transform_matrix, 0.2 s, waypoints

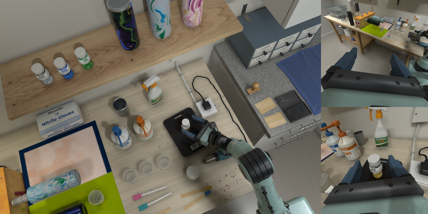R 56 -664 104, 49 -83 -28, -86 -51 0, 76. L 244 269 394, 48 -79 -38, -87 -47 -14, 94. Camera 265 -282 1290, -9 -40 -91, -92 38 -7
right matrix: 0.141 -0.859 0.492 0.056 -0.239 -0.512 -0.825 -0.664 0.961 -0.001 -0.278 0.104; gripper: 0.076
left matrix: 0.074 -0.873 0.481 0.244 -0.401 -0.468 -0.788 0.269 0.913 -0.135 -0.385 0.394; gripper: 0.094

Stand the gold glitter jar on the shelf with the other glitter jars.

right matrix: 0.148 -0.859 0.490 0.071 -0.238 -0.512 -0.825 -0.688 0.960 0.005 -0.280 0.068; gripper: 0.060
left matrix: 0.074 -0.873 0.481 0.244 -0.401 -0.468 -0.787 0.269 0.913 -0.135 -0.385 0.394
